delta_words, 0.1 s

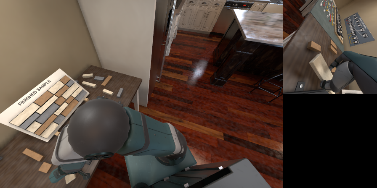R -391 678 23, -24 92 32, -80 0 -60, 23, tips 15 20 124, 15 71 125, 7 44 65. Base. Camera 1573, 0 80 60, 100 0 0

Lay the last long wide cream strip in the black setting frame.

R right 13 up 15 away 49 tipnear 1 cw 7 tipright 1 close 15t501518496i503482495m500500498 B500500500
